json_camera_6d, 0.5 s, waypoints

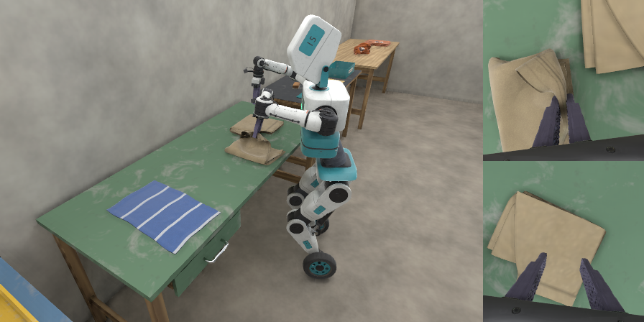R 97 -406 1991, -5 83 56, 30 -52 80, 60. L 88 -156 1815, -24 90 37, 52 -20 83, 12. Base. Camera 1681, -2 -85 -52
{"right": {"position": [0.097, -0.406, 1.991], "rotation": [-0.953, -0.210, 0.218, 0.298, -0.523, 0.799], "gripper": 0.060}, "left": {"position": [0.088, -0.156, 1.815], "rotation": [-0.820, -0.389, 0.420, 0.521, -0.201, 0.830], "gripper": 0.012}, "base": [0.000, 0.000, 0.000]}

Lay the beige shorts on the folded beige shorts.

{"right": {"position": [0.097, -0.406, 1.991], "rotation": [-0.953, -0.210, 0.218, 0.298, -0.523, 0.798], "gripper": 0.060}, "left": {"position": [0.091, -0.159, 1.820], "rotation": [-0.828, -0.377, 0.415, 0.521, -0.246, 0.817], "gripper": 0.052}, "base": [0.000, 0.000, 0.000]}
